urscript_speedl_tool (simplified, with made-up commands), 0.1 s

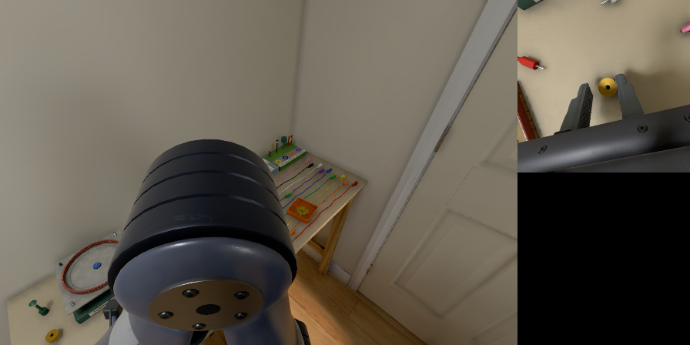R -276 605 154, -28 89 37, 80 1 60, 31. Base. Camera 1428, 0 62 79, 100 0 0

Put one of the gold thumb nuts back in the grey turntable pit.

speedl(in_tool([0.000, 0.000, 0.000, 0.00, 0.00, 0.00]), a=5)
rq_move(182)
set_base([0.000, 0.000, 0.00])
